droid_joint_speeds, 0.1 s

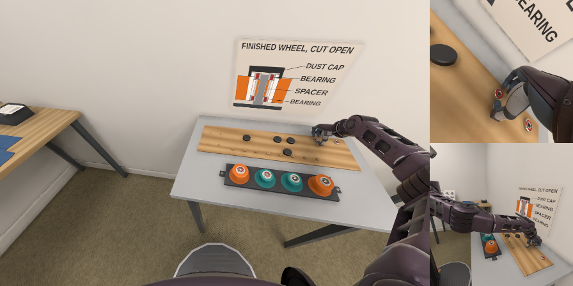R joints 71 62 -82 56 92 -42 -9, 583 -465 867, 0 0 -100, 100 0 0, 20, tips 14 17 91, 14 62 92, 5 36 62, -8 33 55, -18 34 49. Torso joints 640. Base. Camera 129 -3 1359, 66 1 -75, 1 -100 0

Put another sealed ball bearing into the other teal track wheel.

[0.00, 0.00, 0.00, 0.00, 0.00, 0.00, 0.00, 0.78, 0.005, 0.025, 0.000, 0.005, -0.025, 0.000, 0.000, 0.000, 0.000, 0.000, 0.000, 0.000, 0.000, 0.000, 0.000, 0.000, 0.000, 0.000, 0.00]
